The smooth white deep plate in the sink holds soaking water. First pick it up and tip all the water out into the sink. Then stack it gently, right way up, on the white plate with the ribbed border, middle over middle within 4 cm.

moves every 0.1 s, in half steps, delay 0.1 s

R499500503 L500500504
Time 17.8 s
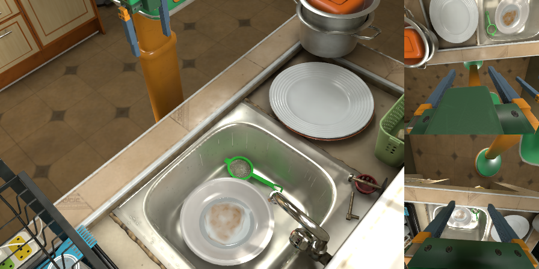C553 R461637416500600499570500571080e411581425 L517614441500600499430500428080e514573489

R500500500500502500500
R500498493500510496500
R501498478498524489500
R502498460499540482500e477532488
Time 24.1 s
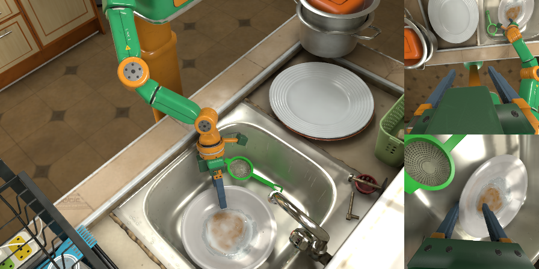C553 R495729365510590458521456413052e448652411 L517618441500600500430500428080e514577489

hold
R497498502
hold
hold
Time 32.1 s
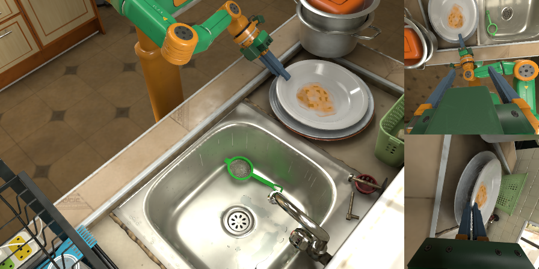C553 R545687435566565462556424467003e476637417 L517618442500600500430500428080e514577489

hold
hold
hold
hold
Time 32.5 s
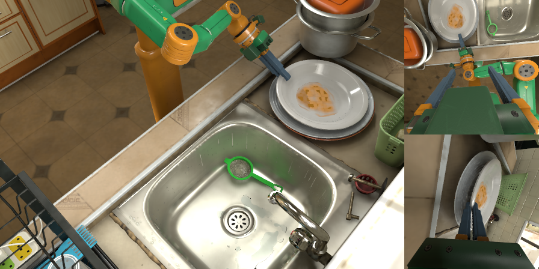C553 R545687435566565462556424467003e476637417 L517618442500600500430500428080e514577489

R493506504500500504515
R488508507
R481500511e502492499
R474492515e505482497
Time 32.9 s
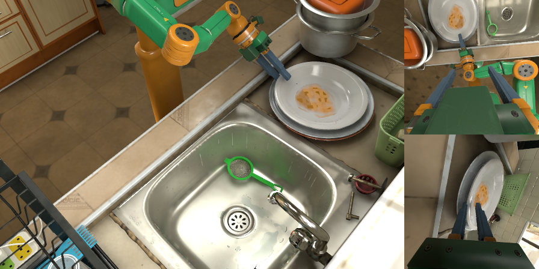C553 R543689435565566462557425467018e476638418 L517618441500600500430500428080e514577489

R469486518e505480497
R467478519501500502500e506478499
R469466518504500507500e509458495
R472452516507502512500e506456494
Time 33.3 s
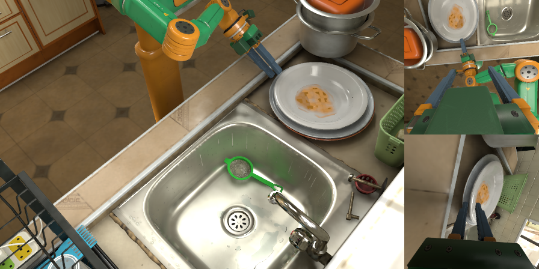C553 R536683440564568464558426466018e477631417 L517617442500600499430500428080e514577489

R479438512508502518500e503452494
R487430510510500522500
R491438508510500517500
R494452506508500514500
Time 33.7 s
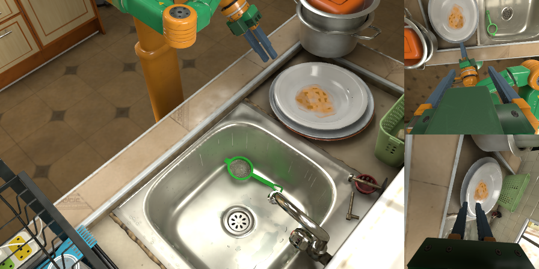C553 R533672441555577468566436461018e478624415 L517618442500600500430500428080e514577489

R498472504
hold
hold
hold
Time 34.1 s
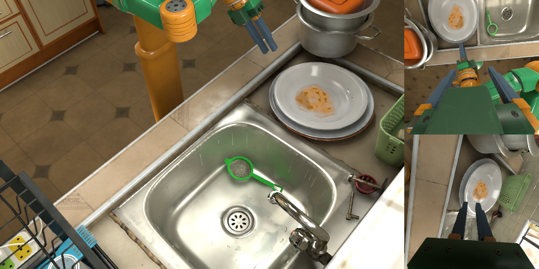C553 R533667442552580470569440460018e478619415 L517618442500600500430500428080e514577489

hold
hold
R497500499
hold
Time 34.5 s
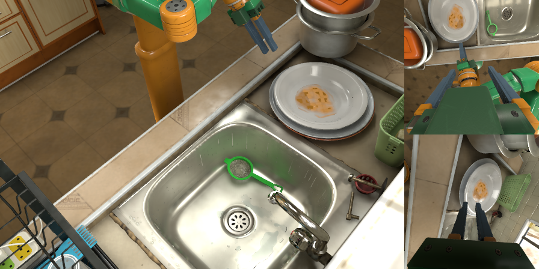C553 R533667442552580470569440460018e478619415 L517618442500600500430500428080e514577489

hold
hold
hold
hold
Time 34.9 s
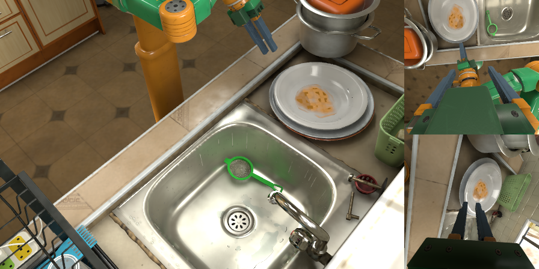C553 R533667441552580470569440460018e477619415 L517618442500600500430500428080e514577489

hold
hold
hold
hold
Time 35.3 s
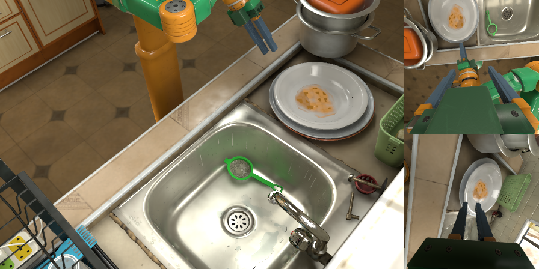C553 R533667441552580470569440460018e477619415 L517618442500600500430500428080e514577489

hold
hold
hold
hold
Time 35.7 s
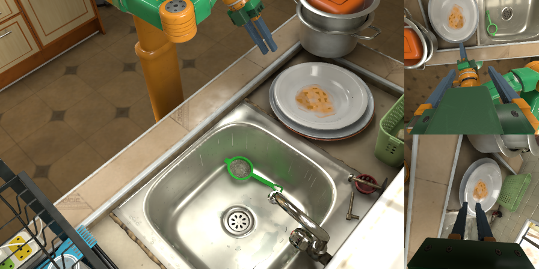C553 R533667441552580470569440460018e477619415 L517618442500600500430500428080e514577489

hold
hold
hold
hold
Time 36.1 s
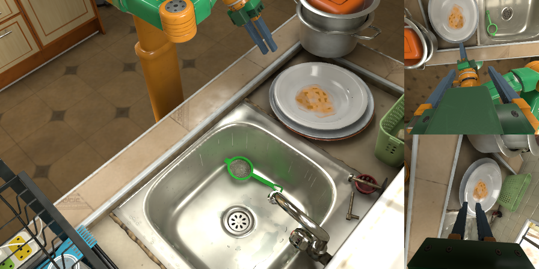C553 R533667441552580470569440460018e477619415 L517618442500600500430500428080e514577489

done
